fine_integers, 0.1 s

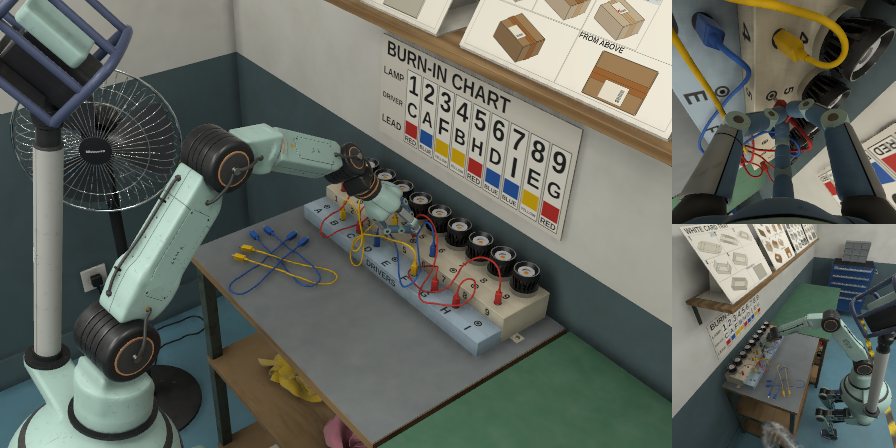R 678 1 111, 59 -25 -77, 70 -32 64, 4, tips 0 -5 144, 12 4 146, -12 4 146. Base. Camera -354 -1086 1161, 49 65 -57, 80 -60 0
67786,114,11086,21165,13609,5127,386,0,-481,14386,1178,436,14589,-1171,411,14589,0,0,0

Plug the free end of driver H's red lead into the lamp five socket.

67749,106,10612,21138,13547,5282,826,0,819,13585,-1221,-765,12988,1230,-688,12989,7,0,0
